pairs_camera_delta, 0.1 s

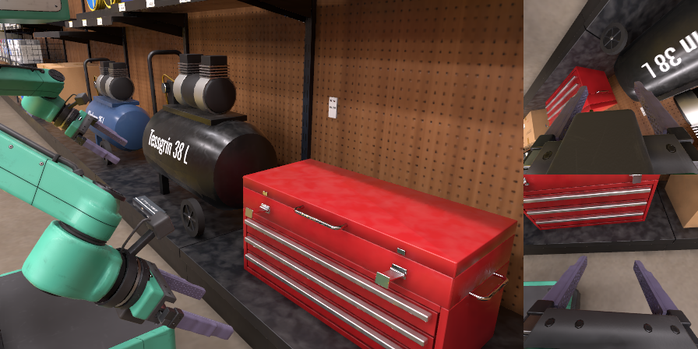R -77 198 598, 61 46 65, 53 37 -76, 80. L -398 -67 1142, 73 53 43, -4 -60 80, 80. Camera 613, 0 -95 -32

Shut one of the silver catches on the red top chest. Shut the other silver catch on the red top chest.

R: position x=+0 y=+19 z=+6 | L: position x=+0 y=+19 z=+6
